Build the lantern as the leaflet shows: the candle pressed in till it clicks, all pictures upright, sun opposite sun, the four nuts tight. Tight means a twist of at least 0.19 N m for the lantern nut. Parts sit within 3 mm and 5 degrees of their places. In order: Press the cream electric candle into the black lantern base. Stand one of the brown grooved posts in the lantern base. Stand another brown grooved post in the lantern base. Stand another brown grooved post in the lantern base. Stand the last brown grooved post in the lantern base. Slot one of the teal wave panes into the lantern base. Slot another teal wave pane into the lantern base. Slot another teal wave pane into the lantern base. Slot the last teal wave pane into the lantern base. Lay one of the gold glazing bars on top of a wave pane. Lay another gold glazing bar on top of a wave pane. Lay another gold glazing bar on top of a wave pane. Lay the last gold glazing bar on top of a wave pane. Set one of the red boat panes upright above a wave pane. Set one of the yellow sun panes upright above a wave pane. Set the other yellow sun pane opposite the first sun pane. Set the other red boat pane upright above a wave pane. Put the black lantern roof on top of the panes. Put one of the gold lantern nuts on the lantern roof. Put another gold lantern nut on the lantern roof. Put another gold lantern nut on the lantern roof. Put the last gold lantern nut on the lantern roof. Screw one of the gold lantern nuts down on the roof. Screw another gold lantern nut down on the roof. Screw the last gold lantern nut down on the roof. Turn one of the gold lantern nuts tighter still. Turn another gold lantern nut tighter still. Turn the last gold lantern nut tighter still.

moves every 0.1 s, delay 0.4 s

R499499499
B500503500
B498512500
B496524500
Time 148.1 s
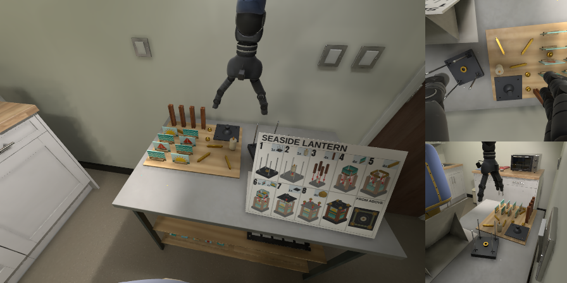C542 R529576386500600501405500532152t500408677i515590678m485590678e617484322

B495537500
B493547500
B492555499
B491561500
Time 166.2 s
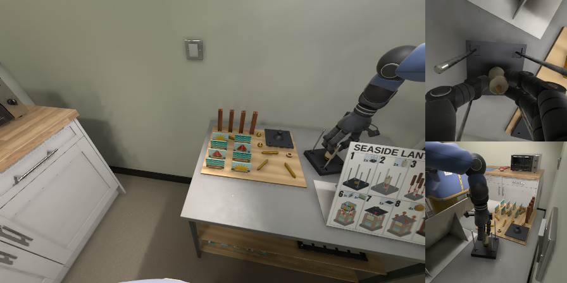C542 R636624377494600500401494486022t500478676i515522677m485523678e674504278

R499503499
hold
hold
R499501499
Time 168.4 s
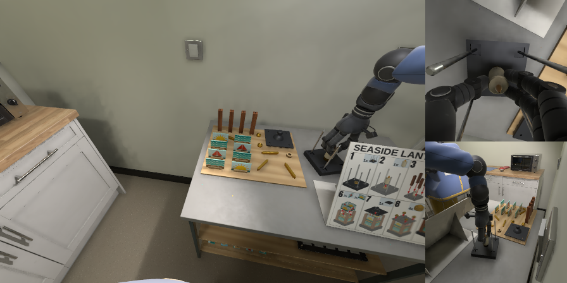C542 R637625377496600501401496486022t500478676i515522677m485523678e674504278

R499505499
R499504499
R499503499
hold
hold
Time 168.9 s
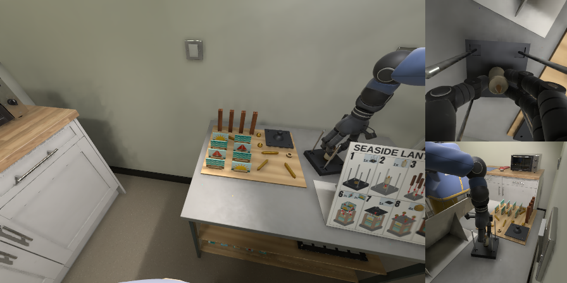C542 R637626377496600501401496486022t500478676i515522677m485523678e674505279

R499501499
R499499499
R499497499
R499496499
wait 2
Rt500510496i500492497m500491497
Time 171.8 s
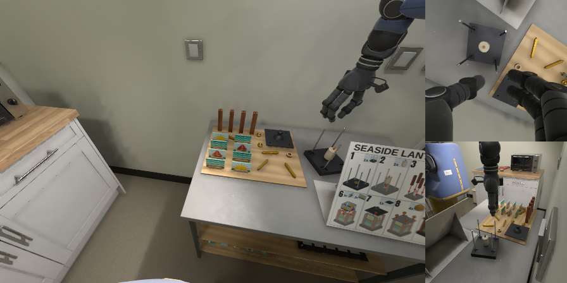C542 R619583390497600501405497468036t500470677i515528678m485529678e657482286

R445509535501484499500e457505541
R446514535501484499500e456508541
R446517534501484499500e455511539
R447521533501484499500e455515537
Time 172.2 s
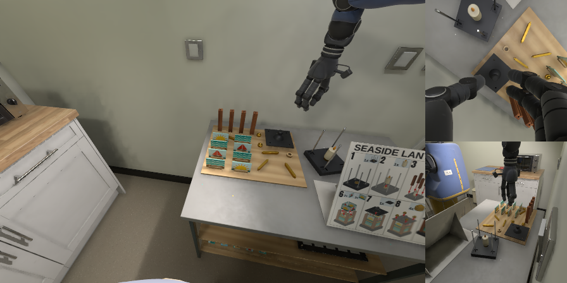C542 R593583406499600500417499444036t500470677i515528678m485529678e638478303

R449524533502485500500e455519536
R455527529501487500500
R463528524501489499500
R474524516501492499500
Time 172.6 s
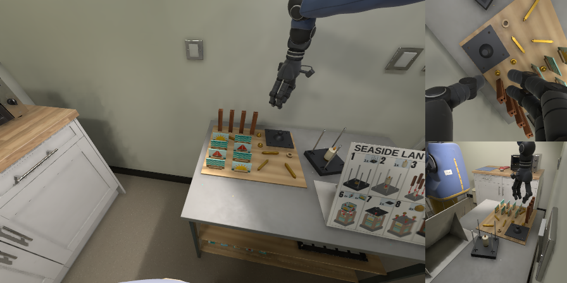C542 R574590419500600500430500428036t500470677i515528678m485529678e618481320

R485518509502495500500
R494510503
hold
R499499499
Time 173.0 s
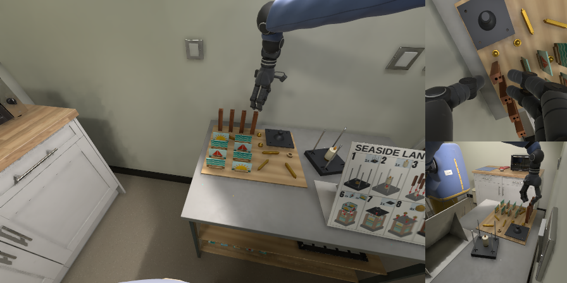C542 R559601430501600500443500418036t500470677i515528678m485529678e603488331

hold
hold
R499506499
R499514498
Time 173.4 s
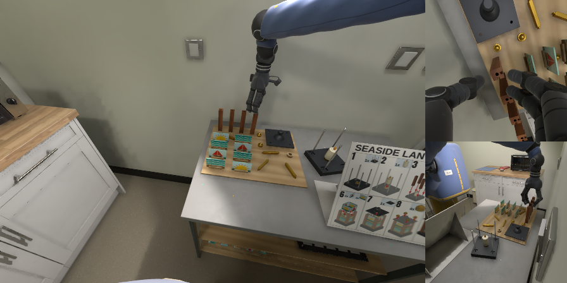C542 R557604431500600501445501417036t500470677i515528678m485529678e603490332

R498524498
R498529499
R499531498500500500500
R499529498e501519508
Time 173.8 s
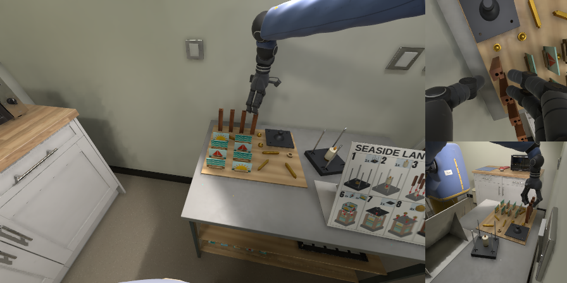C542 R557607431500600501445501417036t500470677i515528678m485529678e604492333

R499523499e500516507
R498516499e499512506
R499508499
hold
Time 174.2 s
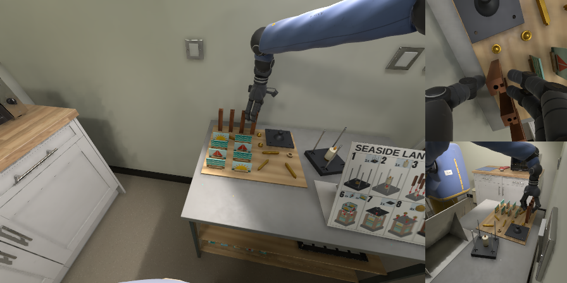C542 R557620431500600501444501417036t500470677i515528678m485529678e605499335

R499498499
hold
Rt500505500i500496500m500495500
Rm500494500
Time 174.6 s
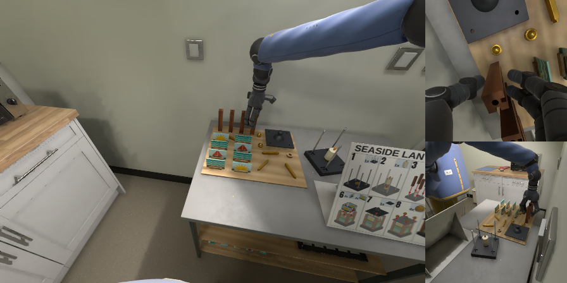C542 R557625431500600501444501417036t500470677i515528678m485529678e605502336

Rt500505500i500496500m500494500
Rt500505500i500496500m500494500
Rt500505500i500496500m500494500
Rt500505500i500496500m500494500
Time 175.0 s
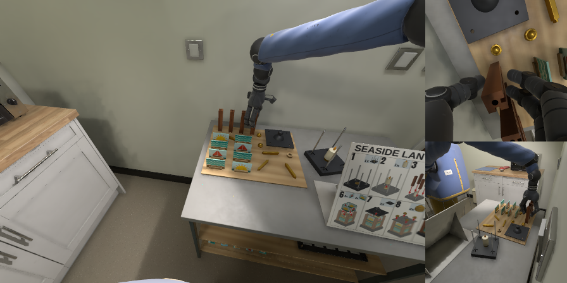C542 R557625431500600501444501417028t500474677i515525678m485525678e605502336

Rt500505500i500496500m500494500
Rt500505500i500496501m500494500
Rt500500499i500501500m500494500
Rt500499500i500501500m500494500
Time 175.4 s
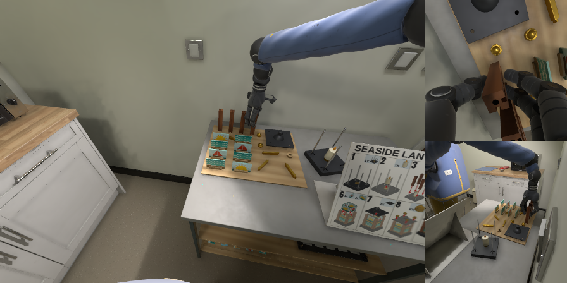C542 R557625431500600501445501417018t500479677i515521678m485519678e605502336

Rm500494499
Rt500504499i500496499m500497499
Rt500512496i500490497m500493497
Rt500518493i500485495m500489495
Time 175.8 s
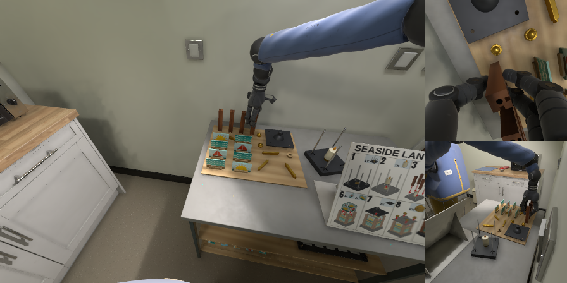C542 R557625431500600501445501417014t500480677i515521678m485512679e605502336

R499498499t500519492i500484494m500489494
R499492499i500483494m500492496
R499485498i500482493m500496498
R499472498t500517492i500481493m500498500
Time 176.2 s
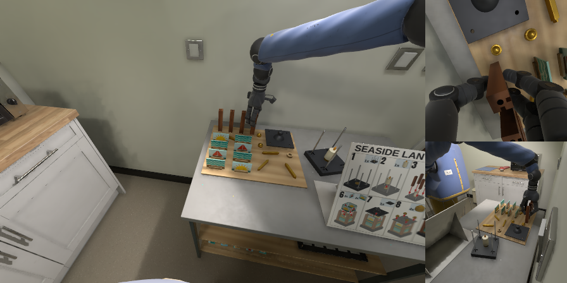C542 R557625431500600501445501417004t500484676i515520678m485502675e605502336

R502463497500500500500i500479492
R513459493499499500500m500499500
R526458488499497500500
R539460483499496500500e523474476
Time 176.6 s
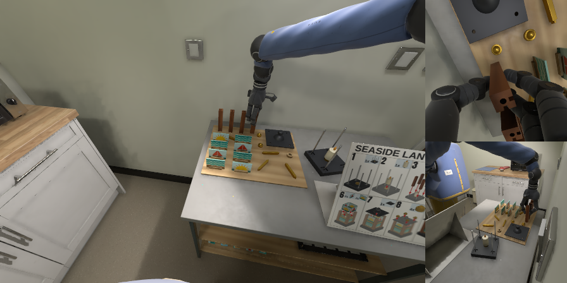C542 R557619430500600501445501417001t500486676i515521679m485498673e605499334

R547463479499495500500e528475472
R551468476499495500500e530478471
R552471475499495500500e531481470
R553474475499494500500e530483470
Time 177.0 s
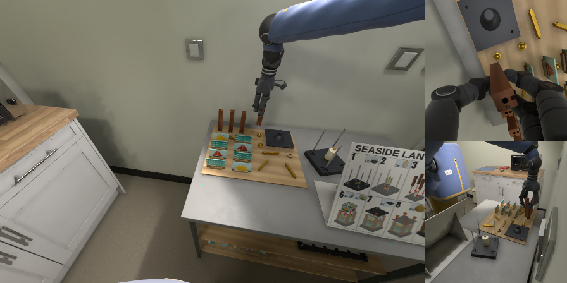C542 R567603426500600501448501415001t500486675i515521679m485498673e612488327

R555476475499494500500e528486471
R555478474499495500500e527488471
R556479474499495499500i500478491m500500501e525489471
R556481473499494499500e523490472
